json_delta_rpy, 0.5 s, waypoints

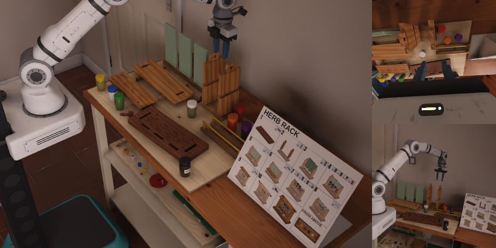R 658 -283 345, -1 2 -100, 0 -100 -2, 39. Base. Camera -386 -1443 1310, 46 61 -65, 80 -61 0

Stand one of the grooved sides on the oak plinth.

{"arm": {"position": {"x": 24.7, "y": 4.5, "z": -34.8}, "rotation": {"roll": -0.9, "pitch": -0.9, "yaw": 0.0}, "grip": 0.34}}
